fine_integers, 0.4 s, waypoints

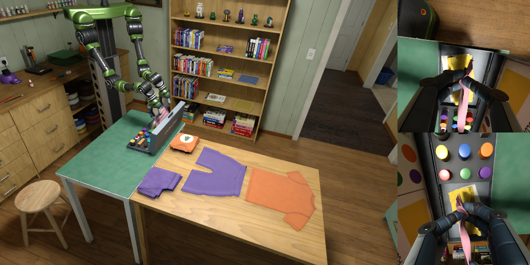R 720 -159 942, -1 0 -100, -93 -36 1, 0, tips 0 -5 142, 12 6 144, -12 6 145. L 657 -1 942, 0 0 -100, 93 36 0, 0, tips 0 4 142, 12 -8 145, -12 -7 144. Base. Camera 1859 -1161 1895, -48 66 -58, 78 62 6
72013,-15874,94210,25841,-17814,-72,0,0,-532,14186,1152,632,14443,-1151,586,14461,65722,-84,94180,-17804,-25881,30,0,0,440,14181,1152,-763,14474,-1151,-692,14444,0,0,0

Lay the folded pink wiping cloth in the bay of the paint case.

74890,-14879,92678,25851,-17817,47,0,0,1216,13160,1151,-817,13752,-1151,-902,13674,68392,891,92596,-17818,-25905,21,0,0,-1238,13138,1151,795,13738,-1152,742,13739,3,1,3
